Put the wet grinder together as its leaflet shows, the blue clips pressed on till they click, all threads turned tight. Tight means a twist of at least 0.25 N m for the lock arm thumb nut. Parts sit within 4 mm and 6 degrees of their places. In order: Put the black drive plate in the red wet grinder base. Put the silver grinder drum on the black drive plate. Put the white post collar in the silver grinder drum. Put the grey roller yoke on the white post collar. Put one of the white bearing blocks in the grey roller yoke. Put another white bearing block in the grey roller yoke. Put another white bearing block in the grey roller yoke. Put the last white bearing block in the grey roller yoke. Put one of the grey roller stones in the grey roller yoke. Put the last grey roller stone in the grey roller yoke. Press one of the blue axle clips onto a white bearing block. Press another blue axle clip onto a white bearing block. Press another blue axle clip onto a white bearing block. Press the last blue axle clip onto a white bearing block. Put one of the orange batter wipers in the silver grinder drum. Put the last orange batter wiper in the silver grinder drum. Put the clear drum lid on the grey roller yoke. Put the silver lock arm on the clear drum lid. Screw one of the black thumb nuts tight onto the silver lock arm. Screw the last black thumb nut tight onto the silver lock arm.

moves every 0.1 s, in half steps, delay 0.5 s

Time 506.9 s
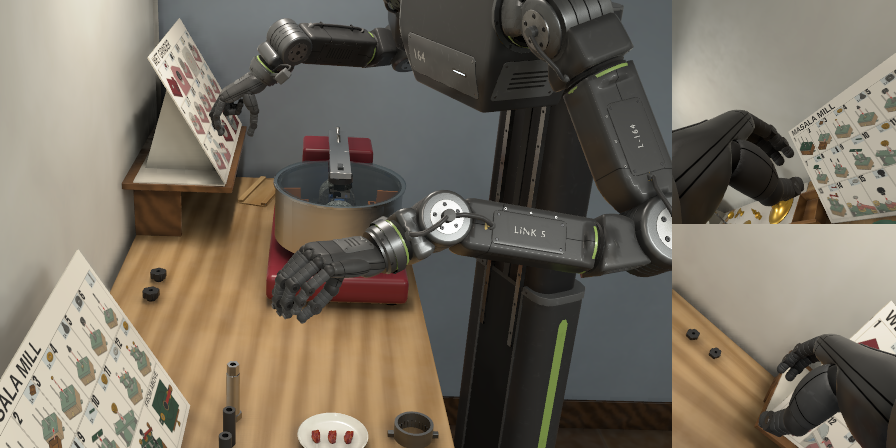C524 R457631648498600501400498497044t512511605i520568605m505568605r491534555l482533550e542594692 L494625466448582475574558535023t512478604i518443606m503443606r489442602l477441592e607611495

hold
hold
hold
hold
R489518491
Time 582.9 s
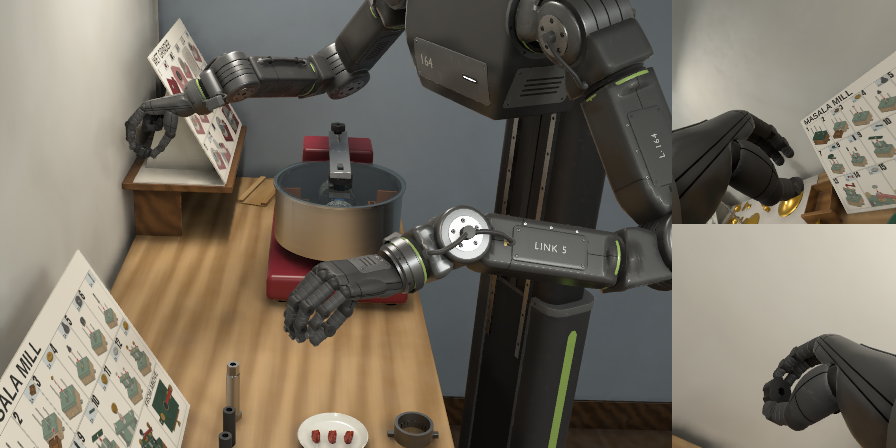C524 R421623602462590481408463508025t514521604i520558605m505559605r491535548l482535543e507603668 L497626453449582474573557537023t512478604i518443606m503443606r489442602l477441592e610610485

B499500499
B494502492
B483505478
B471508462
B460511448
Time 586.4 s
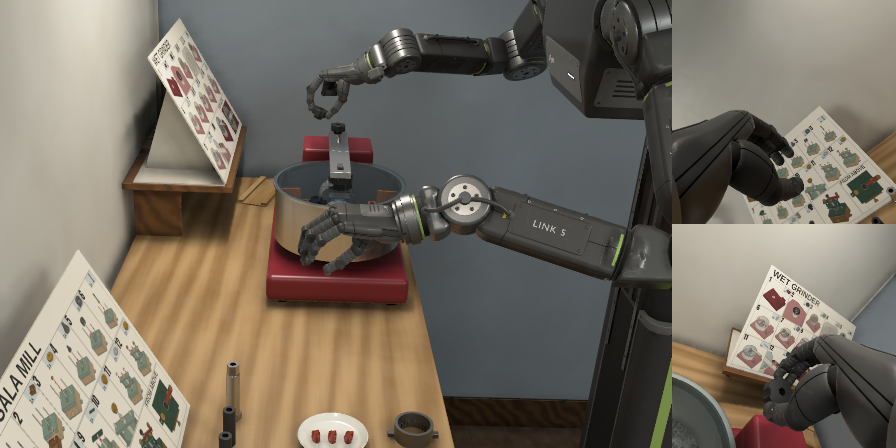C524 R499626669470595497409472531025t513521604i520558605m505559605r491536547l482535543e602593696 L500626499443582498582558502023t512478604i518443606m503443606r489442602l477441592e616610479

R522516523507472477500
R519512519507476481500
R515508514504482486500
R511506509503488489500t500508498i500497499m500495498
hold
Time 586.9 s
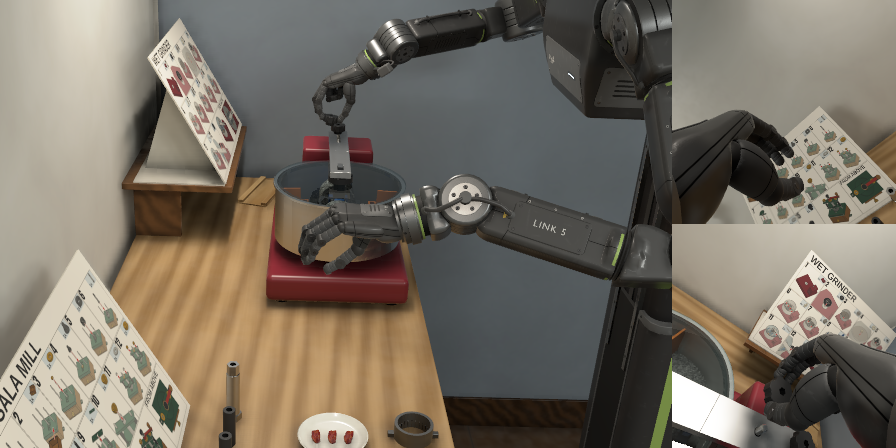C524 R504631675490600498401491508025t512521604i520558605m505560605r491536547l482535543e600576704 L500626499443582498582558502023t512478604i518443606m503443606r489442602l477441592e616610479

Rt501508498
hold
hold
hold
hold
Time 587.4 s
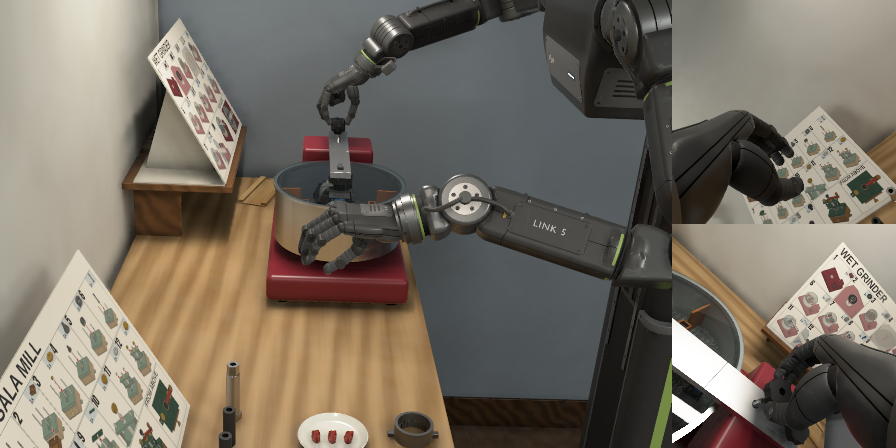C524 R507632677499600500400499497025t512521604i520558605m505560605r491536547l482535543e597569706 L500626499443582498582557502023t512478604i518443606m503443606r489442602l477441592e616610479

R504498499
R503498497
hold
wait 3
R504502499
R504508499
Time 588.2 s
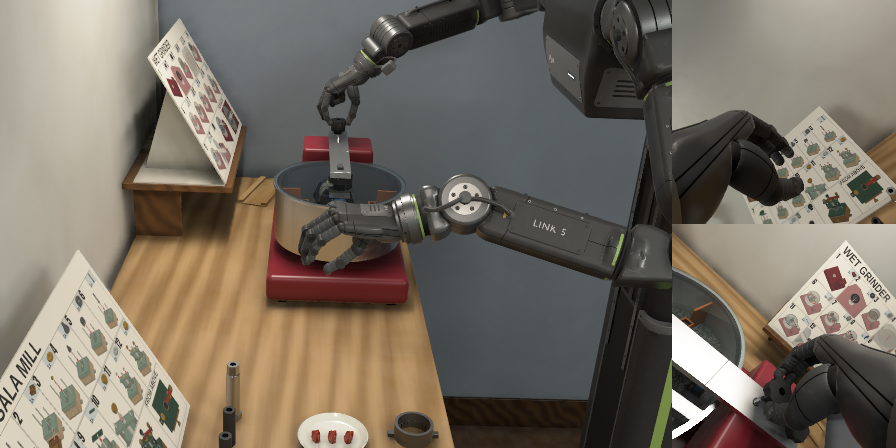C524 R507632677500600500400500497025t513521604i520558605m506559605r491536547l482535543e597569706 L500626499443582498582557502023t512478604i518443606m503443606r489442602l477441592e616610479

R506512498500498500500
R506512498
R504512499
R504514499
R502514499
R502514499
R502514499
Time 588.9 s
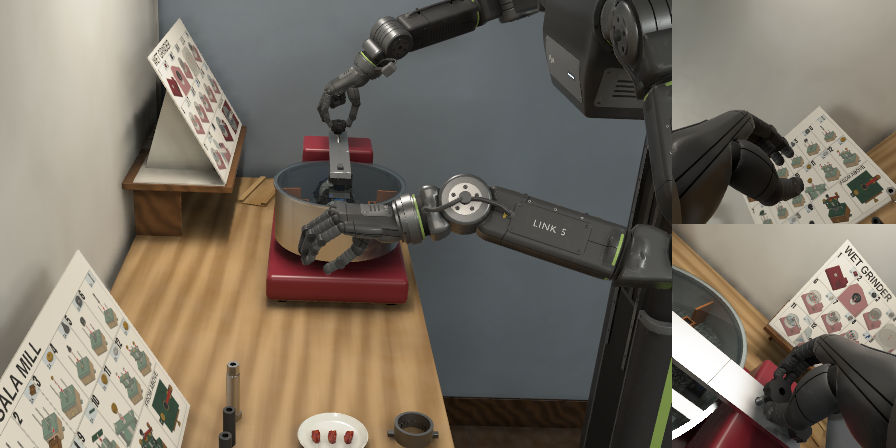C524 R507634677500600500400500496025t513521604i520558605m506559605r491536547l482535543e598570706 L500626499443582498582557502023t512478604i518443606m503443606r489442602l477441592e616610479

R502514499
R502512499
R502510499
Rt501510498m499495499
R503498501t501512497i499496499m499494498
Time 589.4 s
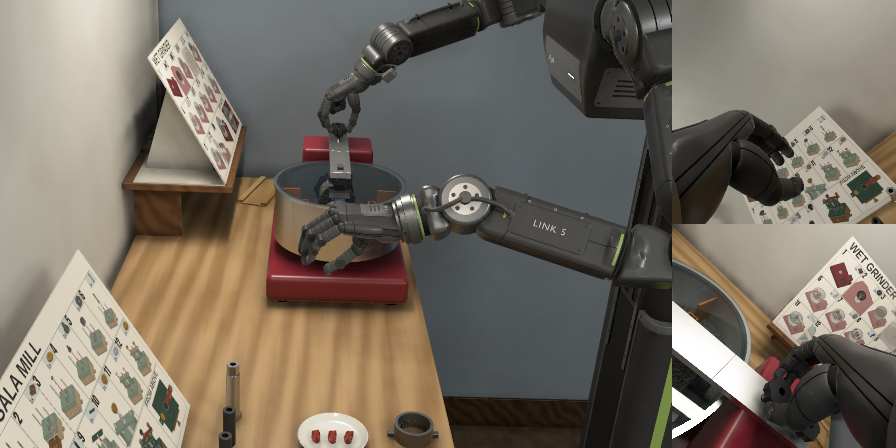C524 R507637677500600500400500496025t513521604i520558605m506559605r491536547l482535543e598573705 L500626499443582498582557502023t512478604i518443606m503443606r489442602l477441592e616610479

R503498501t501513497
Rm500493498
Rt501512497i499495499
hold
hold
